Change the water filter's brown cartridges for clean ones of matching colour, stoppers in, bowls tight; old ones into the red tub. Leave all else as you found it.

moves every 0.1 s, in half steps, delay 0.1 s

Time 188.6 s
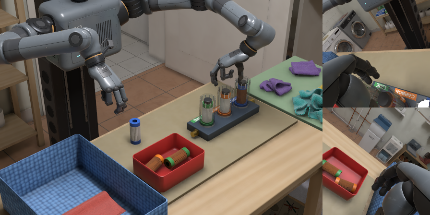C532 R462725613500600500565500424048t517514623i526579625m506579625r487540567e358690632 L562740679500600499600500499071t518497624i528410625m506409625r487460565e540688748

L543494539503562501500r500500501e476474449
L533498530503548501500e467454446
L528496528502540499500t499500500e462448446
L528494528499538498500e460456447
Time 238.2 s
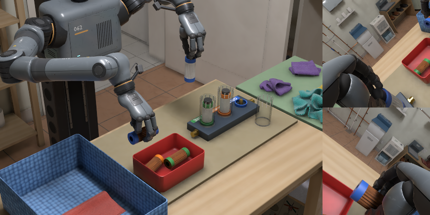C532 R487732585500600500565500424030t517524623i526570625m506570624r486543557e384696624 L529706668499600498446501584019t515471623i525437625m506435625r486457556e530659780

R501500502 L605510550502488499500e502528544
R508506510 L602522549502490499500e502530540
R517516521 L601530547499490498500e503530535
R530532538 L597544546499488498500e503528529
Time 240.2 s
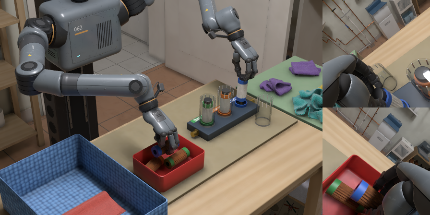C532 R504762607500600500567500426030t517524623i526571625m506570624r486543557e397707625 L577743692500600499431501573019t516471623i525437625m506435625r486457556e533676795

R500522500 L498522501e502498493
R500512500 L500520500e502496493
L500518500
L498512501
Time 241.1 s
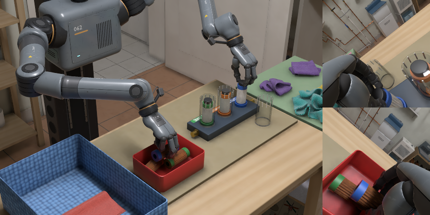C532 R503767608500600499568500426030t517524623i526571625m506570624r486543557e397709625 L577749692501600499431501573019t516471623i525437625m506435625r486457556e534676794

R500498500i500501500m500501500 Lt500501500i500499500m500499500
Rt500500499i500502500m500501500 L500500500t500501500i500499500m500498500
R500496500t500500499i500502500m500502500 Lt500501500i500498500m500498500
R500494500t500499500i500502500m500502500 L500494500t500501500i500497500m500497500
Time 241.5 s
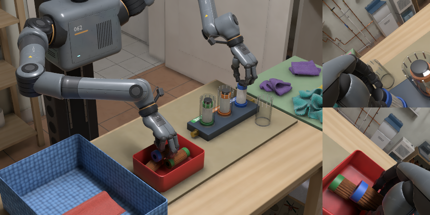C532 R503766607500600499567500426035t517521623i526573625m506572625r486543557e397709625 L577749692500600499431501573024t516474624i525435625m506434625r486457556e534676794

R500482500t500491500i501508500m500509500r500498504 L500478500t501507500i501491500m500492500r500501504
R500466500i501507500r500498506 L502462499500498500500t501512500i501488500m500488500r500501505
R494446502t500495501i500503500m500504500r500498507 L511454489500488500500t501515500i501485500m500485500r500501505
R484432504t500500501m500499500r500499505 L525456475500476500500t500516500i501485500m500484500r500501505
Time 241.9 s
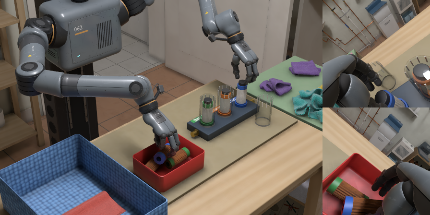C532 R503764607500600499567500426046t517516623i526578625m506578625r487542559e397707625 L578746692500600499431501573034t516478624i526428625m506428625r487458558e533675794

R461424504502502499500r500499504 L544474453502458499500t500512500i501488500r500501505
R436424507t500501500 L563496435503442501500r500501504e520476390
R420428509500502500500 L567514429503438501500e517486371
R413432512500504500500 L559524435502442499500r500500501e510502376
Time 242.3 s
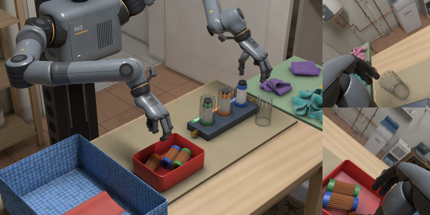C532 R498748609500600500567499426049t517514624i526579625m506579625r487540566e388700624 L585739685500600499416500554069t517496624i527411625m506410625r487459565e536671780

R408436516 L541530456499460498500e504510411
R406440517503502501500 L525526475499480498500e502514450
R412446517 L512516493e502510478
R422456515501502502500
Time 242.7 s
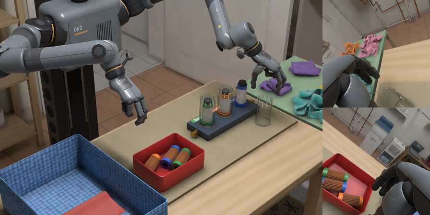C532 R476732611501600500565499424049t517514624i526579625m506579625r487540566e369692627 L597744672499600500402499520072t517498624i528409625m506409625r487460566e538673760

R443472509
R467484504
R485492501
hold
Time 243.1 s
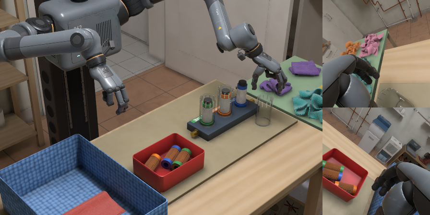C532 R463725613501600500564499424049t517514624i526579625m506579625r487540566e358687632 L597745673499600500402499520072t517498624i528409625m506409625r487460566e538673759

L500500500
hold
L498502501t500498500m500502500
L496516501t500497500i500502500
L497532503
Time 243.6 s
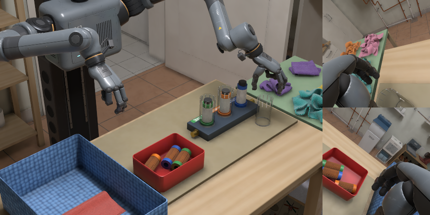C532 R463725613500600500564500424049t517514624i526579625m506579625r487540566e357687632 L597745672500600500402500520072t517498624i528409625m506409625r487460566e538673759

L497542503
L498544501t500497500i500499499m500502499
L500536500499500498500t500490500i500502500m500505499r500500498
L500526500t500499500i500499500m500501500r500500501
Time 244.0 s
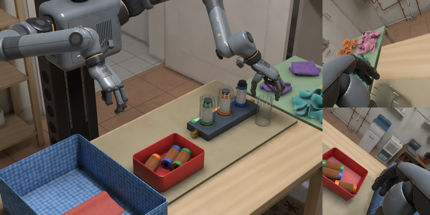C532 R463725613500600500564500424049t517514624i526579625m506579625r487540566e357687632 L596753673500600500402499520067t517495624i527411625m506412625r487460566e539676758

L498514501t500503500i500501500m500498500r500500501
hold
L501500502
hold
